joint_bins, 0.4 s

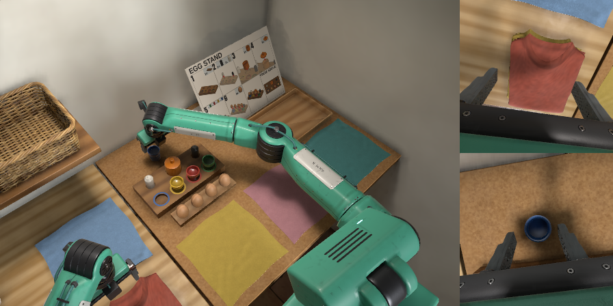R joints 90 9 -90 42 -102 73 -145, 865 -103 87, 35 0 -94, 0 -100 0, 61. L joints 95 60 -80 121 100 -101 62, 477 281 169, -1 0 -100, 0 -100 0, 110. Torso joints 524. Base. Camera 90 266 1070, 44 -43 -79, -69 -72 1

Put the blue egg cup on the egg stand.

122 124 127 119 127 121 124 132 128 128 128 128 128 128 128 255 128 128 128 128
